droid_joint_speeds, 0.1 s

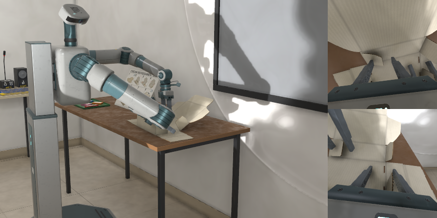R joints 53 34 -92 128 0 -94 91, 579 -110 19, 79 1 -61, 1 -100 0, 76. L joints 92 20 -108 88 93 -68 67, 640 55 54, 1 -7 -100, -1 -100 7, 66. Torso joints 658. Base. Camera -464 -2239 652, 42 88 -21, 90 -43 0

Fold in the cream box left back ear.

[0.00, 0.00, 0.00, 0.00, 0.00, 0.00, 0.00, 0.41, -0.06, 0.03, 0.03, -0.27, 0.36, -0.36, -0.38, 0.53, 0.000, 0.000, 0.000, 0.00]
